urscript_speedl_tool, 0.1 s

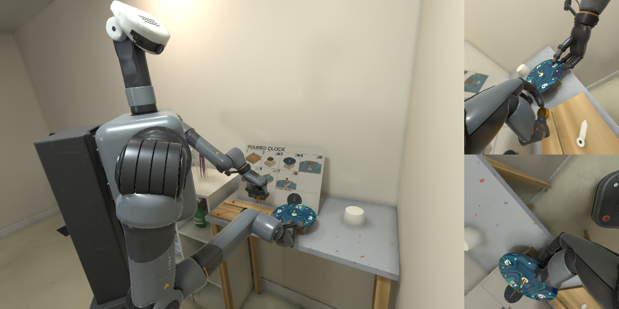R 165 539 727, 43 7 90, 6 99 -11, 4, tips 17 36 123, 24 57 125, 6 56 124, -13 54 120. L 63 505 896, 1 100 -1, -91 1 42, 6, tips 17 -31 107, 25 -62 109, 6 -45 65, -13 -42 58. Base. Camera 592, -3 30 95, 99 11 0

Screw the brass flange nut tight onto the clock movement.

speedl(in_tool([-0.004, -0.017, -0.102, -0.32, -0.03, 0.01]), a=5) # right
rq_move(210) # right
set_thumb([0.000, -0.022, 0.001]) # right
set_index([0.005, 0.024, 0.000]) # right
set_middle([0.000, 0.030, 0.000]) # right
set_ring([-0.006, 0.040, 0.005]) # right
speedl(in_tool([0.000, 0.000, 0.000, 0.00, 0.00, 0.00]), a=5) # left
rq_move(255) # left
set_thumb([0.000, 0.000, 0.000]) # left
set_index([0.000, 0.000, 0.000]) # left
set_middle([0.000, 0.000, 0.000]) # left
set_ring([0.000, 0.000, 0.000]) # left
set_base([0.000, 0.000, 0.00])
